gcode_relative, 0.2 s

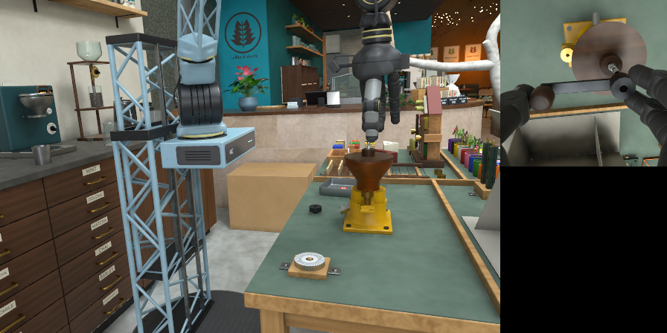R 583 -237 243, 1 4 -100, 17 98 4, 97, tips 0 -64 176, 30 55 178, 0 56 178, -30 107 170. Camera 544 -1109 349, -28 94 -21, 96 27 -6

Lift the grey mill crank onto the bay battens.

G91 G1 X36.5 Y-3.4 Z-6.1 A0.4 B-0.1 C1.9 S82.1
M100 (ring) 0.0 -5.2 3.2
